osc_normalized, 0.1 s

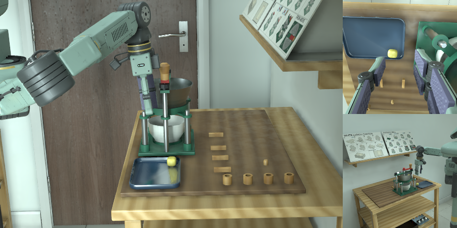R 611 14 183, 12 -1 -99, -1 100 -1, 45. Base. Camera 687 -1422 589, -1 96 -29, 100 0 -3

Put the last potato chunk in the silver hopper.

[0.077, -0.041, -0.114, 0.006, 0.054, -0.048, 0.24, 0.000, 0.000, 0.000]
